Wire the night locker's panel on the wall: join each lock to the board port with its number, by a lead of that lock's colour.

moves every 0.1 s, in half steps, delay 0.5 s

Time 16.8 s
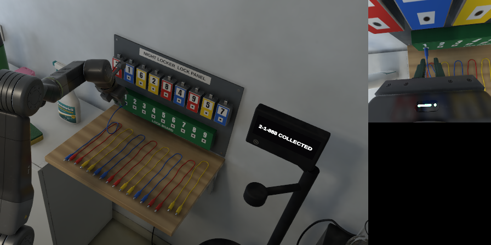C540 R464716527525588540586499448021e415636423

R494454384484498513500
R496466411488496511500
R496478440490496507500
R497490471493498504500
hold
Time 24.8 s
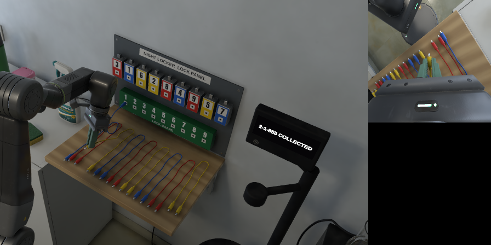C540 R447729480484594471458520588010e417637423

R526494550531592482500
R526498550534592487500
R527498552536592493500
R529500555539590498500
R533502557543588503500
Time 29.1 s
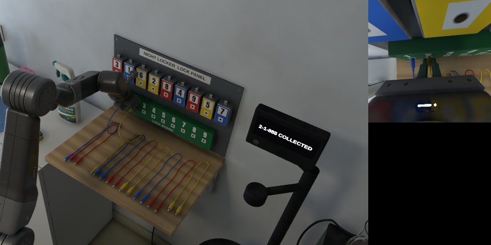C540 R477729536527584547587500450010e421642434

R473432434492502503500
R468422409487502506500
R465422391484502508500
R465430384481502511479
R464436382481502511500
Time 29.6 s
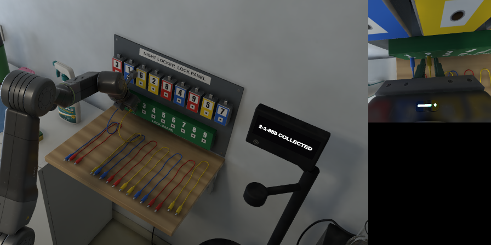C540 R477727534528584547587500450021e421641432

R466438381479500512500
R468444384480498513500
R472452394480498513500
R477466419483498511500
R484478448488498508500
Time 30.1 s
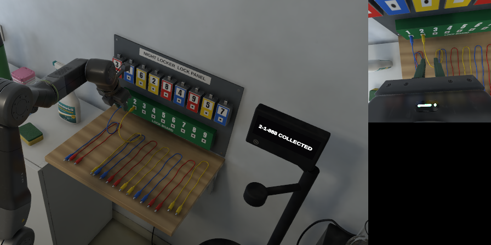C540 R469709511523590537586499448021e414632410

R493488476
R499496491
hold
hold
hold
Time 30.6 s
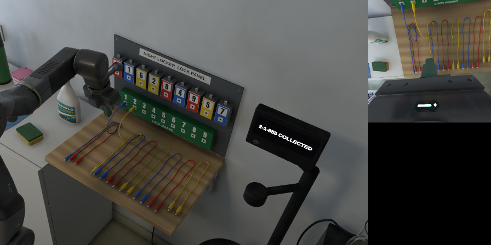C540 R461696483513597522586500449000e408629390

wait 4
R492504503493478500500
R484510501486452500500
R473518503481428501500
R465522502478412503500
R461524502477402506500
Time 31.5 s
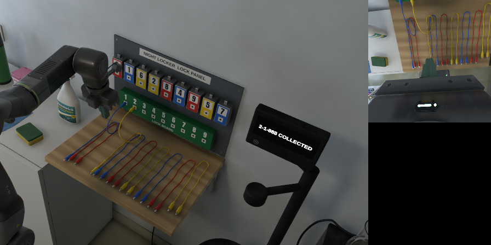C540 R461694480512597520586500450000e407629389

R461526502479400509500
R458528502483402511500
R458528502486402514500
R458530502487400521500
R456532503488402522500
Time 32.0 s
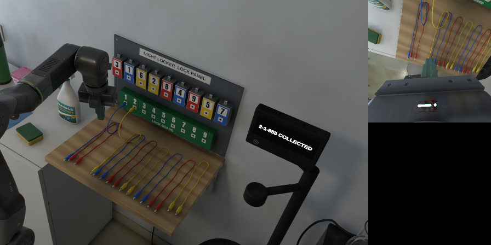C540 R456698480504599510600497496000e409629394

R456532503492402524500
R458534502494402528500
R458538502495404532500
R458540502496406537500
R458544502498408540500
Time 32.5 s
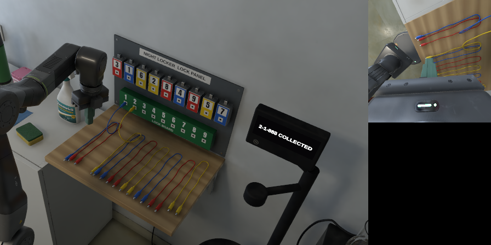C540 R444706481489599490556515582000e411631406

R460548501500410543500
R464556500503414544500
R471562500503424541500
R480558499502450528500
R490546499502478513521
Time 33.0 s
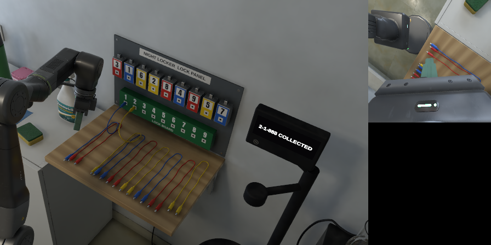C540 R432716482479593470467522592000e412635419

R496526498501492504500
R499512498501498502500
hold
hold
hold
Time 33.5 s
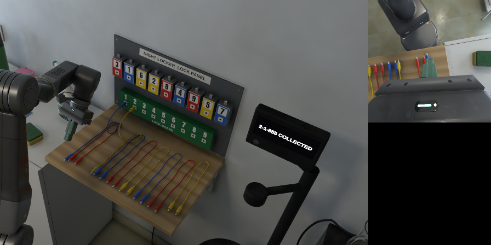C540 R425730483473586456416502555000e412639430

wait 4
R498498497
hold
hold
R501498497
hold
R499500496500500500497
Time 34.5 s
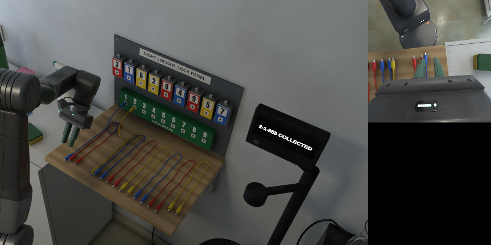C540 R424734483473585455415500552021e413640432

R496512483
R493522471498500501500
R491526465
R491528465498502501500
R490528463
R492528467498502501500
R496524479
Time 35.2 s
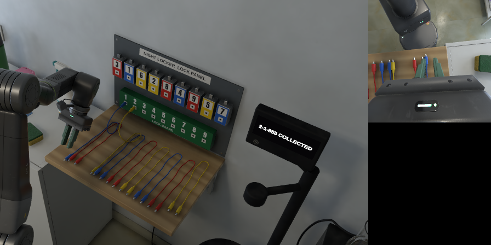C540 R424736480473585455415500552018e413640431

R500520493
R504512507
R509504513
R510500515
R510500515
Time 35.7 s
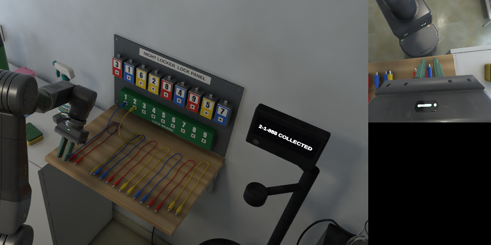C540 R422744471471584454415500553018e412639429

R506500508
hold
hold
R501498497500500500482
hold
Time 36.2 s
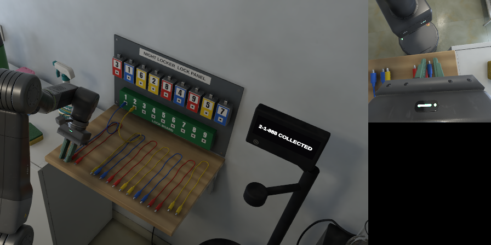C540 R423746474471584454415500553018e413640432

hold
hold
hold
hold
R494498502
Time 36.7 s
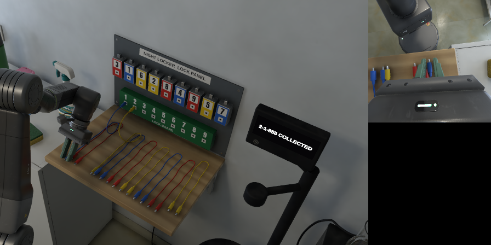C540 R424746475471584454415500553018e414641433

R487498506
R484498508
R486500507
R489500505
hold
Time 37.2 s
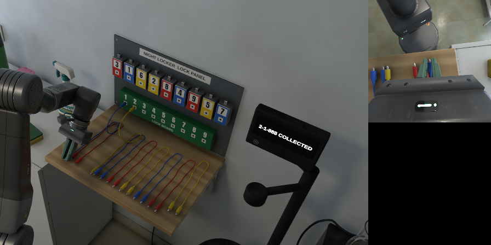C540 R424746475471584454415500553010e414641433

R499500498500500500510
R501500497502500499509
hold
R499500498500500500500
R499498498
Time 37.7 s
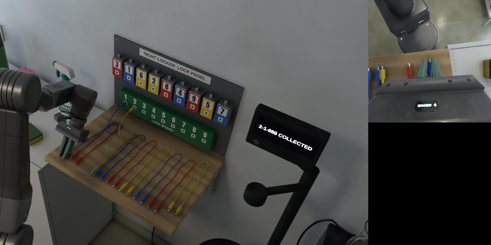C540 R421746477471584454415500553010e412641434

hold
R503498501
R506500508
R509500513
R510498515
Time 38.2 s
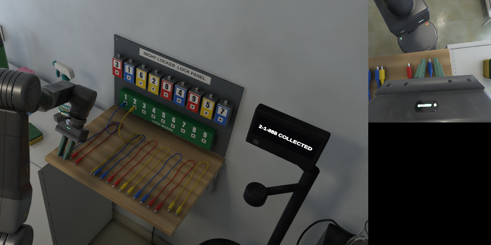C540 R421746477471584454415500553019e412641434

R508500512
R503502505
R501502502
hold
R500500500502500499481
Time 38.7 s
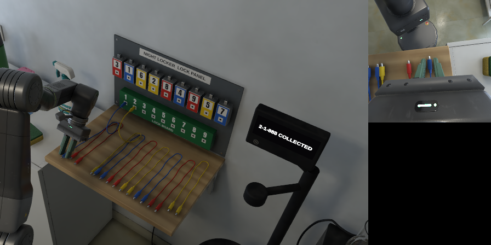C540 R422746479471584454415500553019e413642435

hold
hold
R500500500500500500500
hold
hold
hold
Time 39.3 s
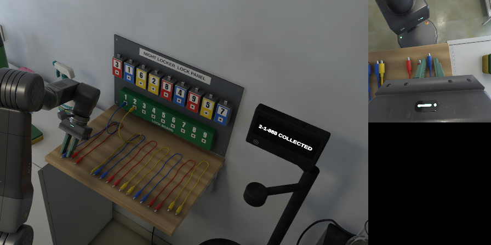C540 R423746481471584454415500553019e413643437

hold
R505470504501508494500
R511436512501518487500
R520412523503542472500
R528408532504566456500
R534414537507580452500
R534426537509586456500
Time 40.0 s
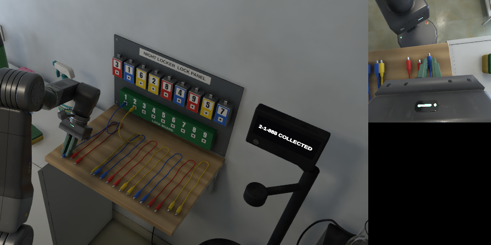C540 R423746481471584454415500553010e413643437

R536440539512588461500
R537446538516590463500
R538450539518592469500
R538452539521592474500
R539456541523592477500
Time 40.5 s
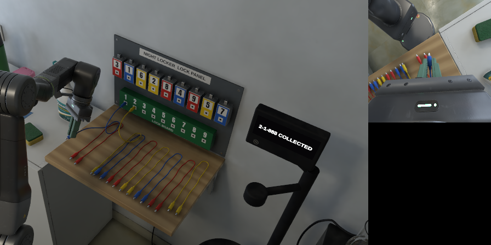C540 R429726488479592468449518584010e412637425

R538458542527592482500
R539462544530592487500
R540462545533592492500
R541466547535590498500
R543468550538590503500
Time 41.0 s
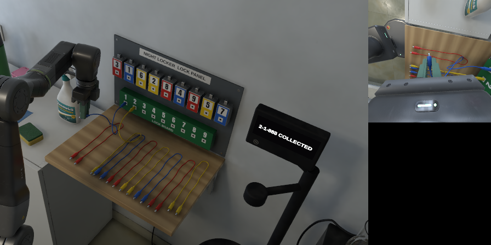C540 R439711499494600494534508594010e411634417

R546472554540588507500
R549474559543586510500
R551482565545580513500
R550488568543570514500
R541498557528544510500
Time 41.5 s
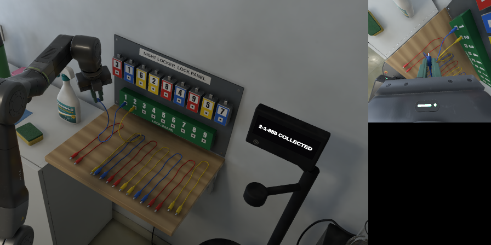C540 R450701511510597520592483535010e411633414

R528504542513520506500
R516504523
R506500508
hold
R499500498
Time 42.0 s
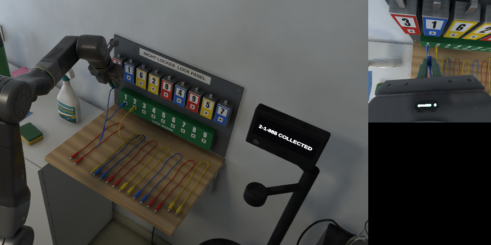C540 R463695528525587543591495458010e413635418

hold
hold
hold
hold
hold
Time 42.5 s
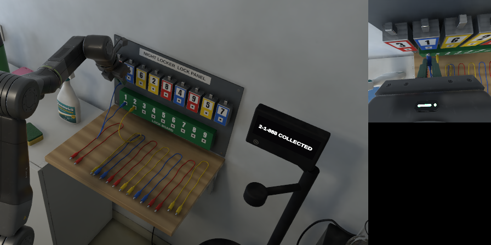C540 R467696534526585546586500450010e415637423

R505496504
R509496511498500501500
R511498512
R507498510
R504498509
R505496511
R509498513
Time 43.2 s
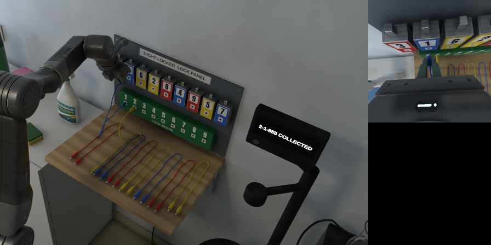C540 R468696535526585546587500450010e415637424

R510498515
R510498515
R508498512
hold
hold
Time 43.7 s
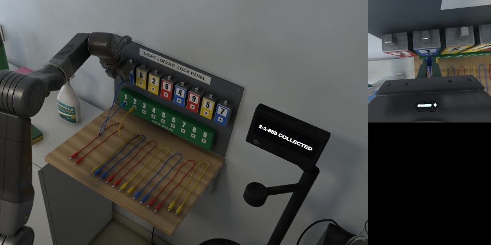C540 R470696538526586544587500450010e417639428

hold
R504498502
R501498497503500498511
R499498496
hold
hold
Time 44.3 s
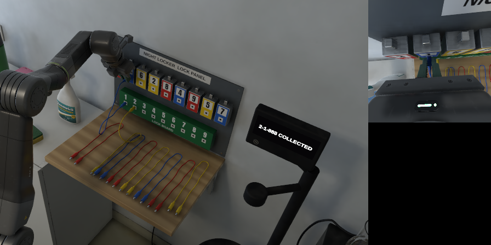C540 R470696539525586543587500450010e417640431

R498496494
R492480481
R486464464498500501500
R478458431492502503500
R474464400487502506500
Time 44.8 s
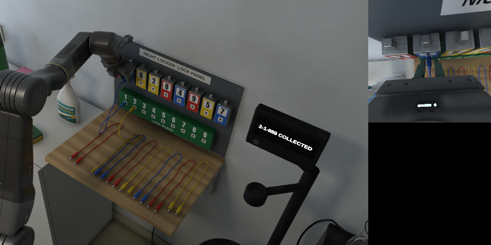C540 R470696539526586544587500450021e417639429

R472478379484500508500
R477496371482500509479
R478512370481500511500
R481520371482500512500
R483522381482500512500
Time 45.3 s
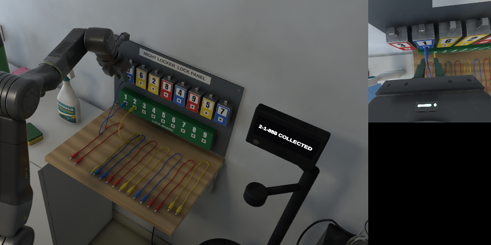C540 R467690529525588541586499449021e415636422

R486522396483500511500
R489518426486500507500
R493512450491500504500
R498506475495500503500
R499502491
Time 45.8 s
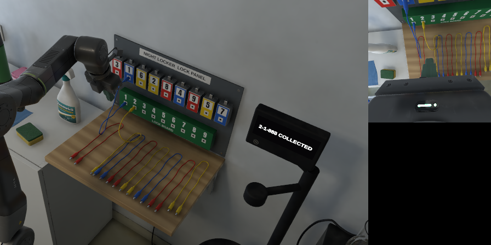C540 R461691496516595528586500450000e410630399

hold
hold
hold
hold
hold
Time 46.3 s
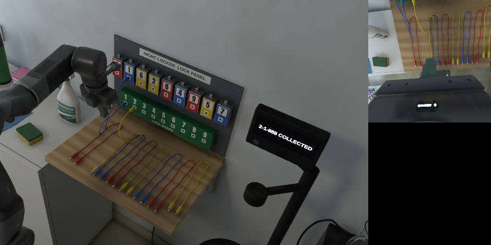C540 R459694481511597520586500450000e407629389

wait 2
R493504500493476500500
R487508502486452500500
R479514502480428499500
R475516502477412501500
R472518502477404506500
R471522503479402509500
R468522502482400512500
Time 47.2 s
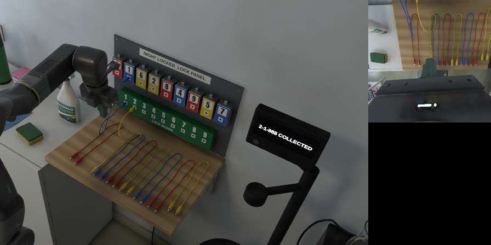C540 R458695481509598517592498460000e408629390

R467522501484400516500
R468524502486402519500
R469524501488402522500
R468526502492402527500
R468528502494402531500
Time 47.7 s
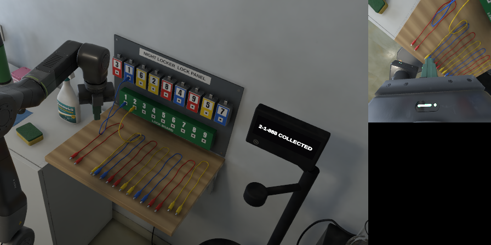C540 R451700482496600498587504549000e411630401

R468530502495404532500
R468534502496406537500
R469538501498408540500
R472542502500410543500
R474550501501414545500
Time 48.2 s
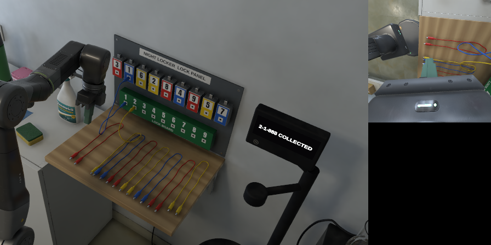C540 R443707483485597481522522595000e413632410

R477556501503424544500
R483554499503450529500
R492544498502478513521
R498528497501492504500
R499512498501498502500
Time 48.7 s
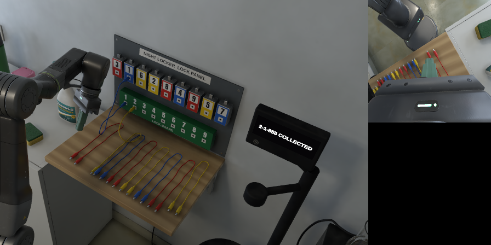C540 R435719484475588460430512570000e415638426

hold
hold
hold
hold
hold
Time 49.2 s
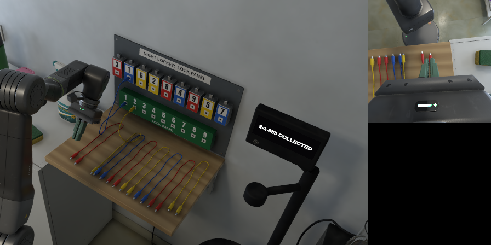C540 R432729484473585454414500551021e416640432

R497522495
R494544492
R494556492
R494552492
R494544492
R497536492
R499526496
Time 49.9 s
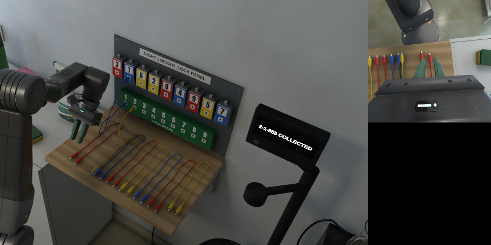C540 R432732483473585455414500552021e416641433

R498518497
R498510497
R499504498
hold
R499502498500502500479
